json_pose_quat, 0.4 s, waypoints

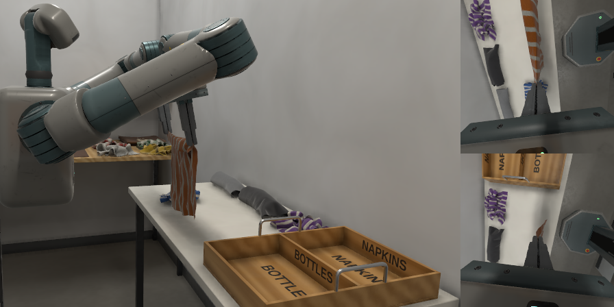R 442 -102 281, 21 0 -98, -98 0 -21, 2. L 444 162 282, 20 0 -98, -98 0 -20, 2. Base. Camera 47 -1274 445, 40 90 -16, 92 -40 4
{"right": {"position": [0.442, -0.102, 0.281], "rotation": [0.072, -0.705, 0.702, -0.075], "gripper": 0.002}, "left": {"position": [0.444, 0.162, 0.282], "rotation": [0.071, -0.702, 0.705, -0.074], "gripper": 0.002}, "base": [0.000, 0.000, 0.000]}

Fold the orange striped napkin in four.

{"right": {"position": [0.447, -0.100, 0.273], "rotation": [0.072, -0.704, 0.702, -0.076], "gripper": 0.000}, "left": {"position": [0.448, 0.159, 0.273], "rotation": [0.074, -0.705, 0.701, -0.077], "gripper": 0.000}}
